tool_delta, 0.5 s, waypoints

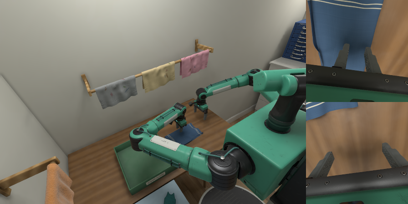R 276 883 943, -1 100 0, -47 -1 88, 105. L 88 883 807, -2 100 6, -47 -6 88, 33. Base. Camera 1730, -8 60 80, 99 13 0

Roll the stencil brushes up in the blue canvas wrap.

R536456502500500500486 L538447498506500500500 B500500500
